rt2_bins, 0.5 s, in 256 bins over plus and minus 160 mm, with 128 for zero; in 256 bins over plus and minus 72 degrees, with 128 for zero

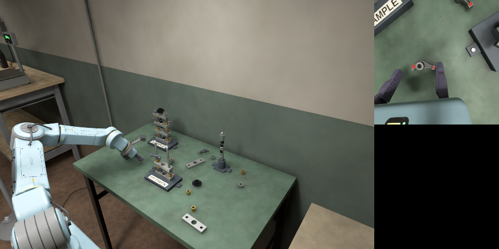R 598 268 42, 54 -19 -82, -35 -94 -1, 72. Base. Camera -26 -592 767, 67 58 -47, 63 -77 -5

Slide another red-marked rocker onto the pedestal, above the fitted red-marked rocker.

0 129 129 110 128 128 128 0 128 128 128
